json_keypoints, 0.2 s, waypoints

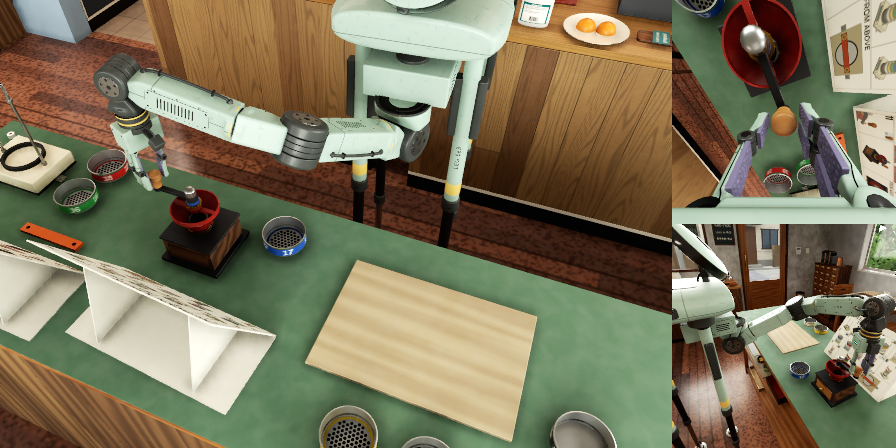R 569 -480 1011, 1 0 -100, 91 -41 1, 38. Base. Camera 1274 217 1812, -63 -24 -74, -33 94 -2
{"arm": {"points": [568.1, -479.4, 1130.9, 542.5, -467.8, 1010.7, 595.4, -491.5, 1011.1]}, "base": [0.0, 0.0, 0.000]}

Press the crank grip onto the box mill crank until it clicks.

{"arm": {"points": [567.9, -479.9, 1130.5, 539.8, -466.8, 1010.4, 596.9, -492.3, 1010.5]}, "base": [-0.5, -0.7, -0.001]}
